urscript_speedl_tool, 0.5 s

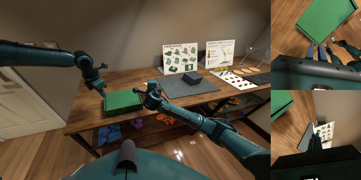R 106 347 444, 17 31 94, -9 -94 33, 0. L -183 352 363, 10 99 12, 72 1 -70, 14. Base. Camera 530, 0 66 75, 100 0 0

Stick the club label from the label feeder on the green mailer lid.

speedl(in_tool([0.198, -0.038, -0.075, -0.08, -0.02, 0.05]), a=5) # right
rq_move(255) # right
speedl(in_tool([0.104, -0.036, 0.064, -0.04, -0.15, 0.58]), a=5) # left
rq_move(255) # left
set_base([0.000, 0.000, 0.000])
